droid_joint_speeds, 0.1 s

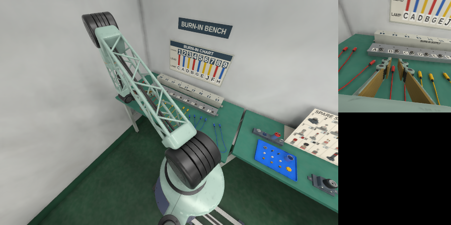R joints 18 65 110 -102 61 -6, 674 -506 864, -5 -88 -47, -100 6 0, 26. Torso joints 224. Base. Camera 22 147 1648, 36 -52 -78, -82 -57 0

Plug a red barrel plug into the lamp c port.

[0.00, 0.13, -0.07, -0.03, 0.01, 0.06, 0.85, 0.000, 0.000, 0.000, 0.00]
